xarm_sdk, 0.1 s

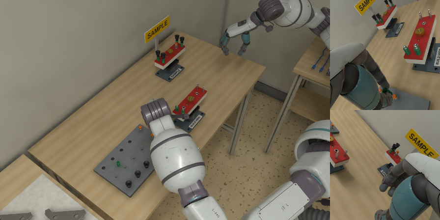R 679 -36 238, 0 0 -100, 83 56 0, 40, tips 22 27 153, 34 88 155, 9 89 154. L 656 471 167, 4 -3 -100, -80 59 -5, 1, tips 22 -42 153, 24 -72 155, 9 -55 83. Camera 92 997 1123, 47 -47 -75, -71 -71 0
right.set_servo_cartesian([678.8, -36.3, 238.3, -179.8, -0.1, 124.0])
right.set_gripper_position(289)
right.move_thumb(21.6, 27.4, 153.0)
right.move_index(34.1, 87.8, 154.7)
right.move_middle(8.9, 88.8, 154.4)
left.set_servo_cartesian([656.1, 470.8, 167.1, -176.9, -0.1, -126.4])
left.set_gripper_position(7)
left.move_thumb(21.6, -41.7, 152.7)
left.move_index(24.4, -71.5, 155.1)
left.move_middle(9.0, -54.7, 82.6)

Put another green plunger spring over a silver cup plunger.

right.set_servo_cartesian([679.2, -36.3, 238.8, -179.8, -0.1, 124.0])
right.set_gripper_position(290)
right.move_thumb(21.5, 27.6, 153.0)
right.move_middle(8.9, 89.2, 154.8)
left.set_servo_cartesian([658.0, 437.6, 199.4, -177.2, -0.1, -127.2])
left.set_gripper_position(1)
left.move_thumb(21.9, -46.0, 151.5)
left.move_index(24.6, -67.4, 153.5)
left.move_middle(9.0, -54.2, 83.3)
